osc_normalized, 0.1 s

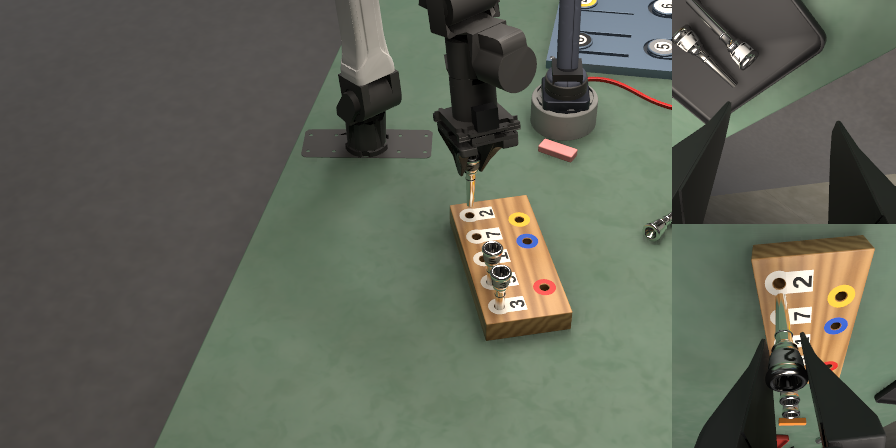R 255 -142 119, 24 10 -97, -35 94 1, 25. L 341 315 106, 36 -15 -92, -39 88 -29, 75. Camera 1418 -136 1068, -73 -12 -67, -10 99 -7

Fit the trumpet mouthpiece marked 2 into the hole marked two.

[0.000, 0.000, -0.009, 0.000, 0.000, 0.000, 0.61, 0.000, 0.000, 0.000, 0.000, 0.000, 0.000, -1.00]
